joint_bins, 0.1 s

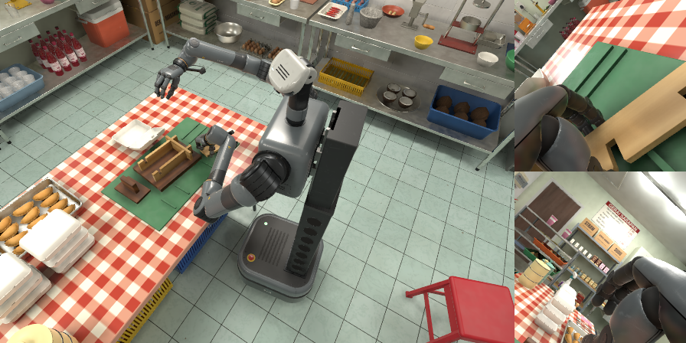R joints 53 53 -28 84 134 -61 -62, 633 -85 1107, 12 67 -73, 5 73 68, 34, tips 17 21 123, 26 72 125, 6 72 124, -13 40 66. L joints 37 17 -70 100 6 -76 58, 485 -107 795, 3 7 -100, -91 41 0, 50, tips 17 -13 124, 27 -80 125, 6 -79 124, -13 -40 63. Torso joints 638. Base. Camera -90 713 1920, 21 -57 -80, -93 -38 2

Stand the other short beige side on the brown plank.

128 128 128 128 128 128 128 91 128 128 128 128 128 128 128 128 128 128 128 128 129 130 130 134 129 125 128 93 128 128 128 128 128 128 128 128 128 128 128 128 128 128 128 128
